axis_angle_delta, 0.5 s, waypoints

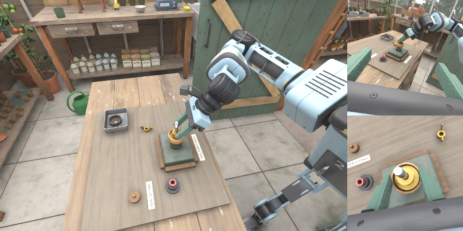R 489 -414 141, 57 -21 -79, -36 -93 -2, 46. L 413 92 293, 15 -99 -7, -99 -15 0, 110. Base. Camera 677 -74 604, -31 -63 -71, -90 44 1

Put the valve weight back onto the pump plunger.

right position: 0.1 6.4 2.7; rotation: -0.06 0.06 1.00 3.9; gripper: 5.4
left position: 0.0 0.0 0.0
base: 0.0 0.0 0.0
